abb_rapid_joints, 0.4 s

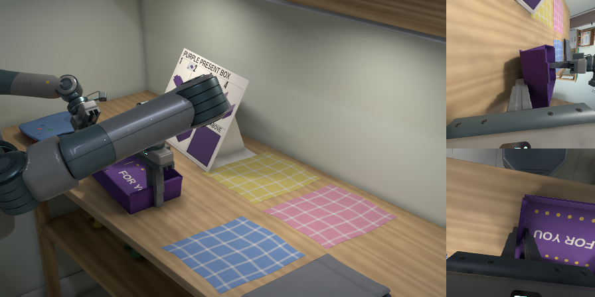R joints 112 31 -120 117 -80 64 -94, 529 -130 817, 0 3 -100, 13 99 4, 17. L joints 86 54 -92 106 -52 53 30, 559 127 859, -8 -76 -64, -7 -64 77, 0. Torso joints 565. Base. Camera -564 -1524 1754, 64 65 -41, 71 -71 -3
T_ROB_R: MoveAbsJ [112.3,31.1,-120.2,116.6,-80.0,63.7,-94.5], vmax, fine, tool0;
T_ROB_R: g_MoveTo 17.4;
T_ROB_L: MoveAbsJ [85.7,54.3,-92.3,106.4,-52.4,52.7,29.6], vmax, fine, tool0;
T_ROB_L: g_MoveTo 0.0;
Set_torso [564.7];
Set_base [0.0,0.0,0.0];

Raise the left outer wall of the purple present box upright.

T_ROB_R: MoveAbsJ [112.7,27.4,-120.3,115.0,-79.0,65.7,-93.3], vmax, fine, tool0;
T_ROB_R: g_MoveTo 1.6;
T_ROB_L: MoveAbsJ [81.6,55.9,-90.5,104.5,-47.3,52.5,22.4], vmax, fine, tool0;
T_ROB_L: g_MoveTo 2.7;
